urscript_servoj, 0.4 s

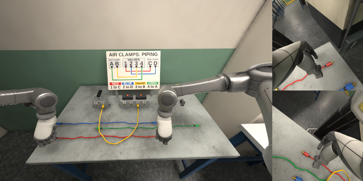R joints 83 57 -92 120 -75 71 72, 393 -140 76, 30 6 -95, -95 2 -30, 13, tips 16 30 122, 18 72 123, 7 47 80, -11 44 71. L joints 75 91 -97 113 -83 84 40, 396 442 69, 26 19 -95, 96 0 27, 14, tips 16 -30 122, 18 -72 123, 7 -47 80, -11 -44 71. Torso joints 718. Base. Camera 141 -1 578, 78 -2 -63, -2 -100 0
servoj([1.4410, 0.9918, -1.6086, 2.0895, -1.3012, 1.2422, 1.2554]) # right
rq_move(222) # right
set_thumb([0.016, 0.030, 0.122]) # right
set_index([0.018, 0.072, 0.123]) # right
set_middle([0.007, 0.047, 0.080]) # right
set_ring([-0.011, 0.044, 0.071]) # right
servoj([1.3100, 1.5815, -1.6843, 1.9741, -1.4420, 1.4745, 0.6897]) # left
rq_move(221) # left
set_thumb([0.016, -0.030, 0.122]) # left
set_index([0.018, -0.072, 0.123]) # left
set_middle([0.007, -0.047, 0.080]) # left
set_ring([-0.011, -0.044, 0.071]) # left
set_torso([0.718])
set_base([0.000, 0.000, 0.0000])

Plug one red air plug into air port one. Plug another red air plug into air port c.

servoj([1.4214, 0.9775, -1.6150, 2.0287, -1.2483, 1.2788, 1.1960]) # right
rq_move(221) # right
set_thumb([0.016, 0.029, 0.122]) # right
set_index([0.018, 0.072, 0.124]) # right
set_middle([0.007, 0.047, 0.079]) # right
servoj([1.2935, 1.5690, -1.6873, 1.9083, -1.3942, 1.4885, 0.6047]) # left
rq_move(220) # left
set_ring([-0.011, -0.044, 0.070]) # left
set_base([0.000, 0.000, -0.0001])
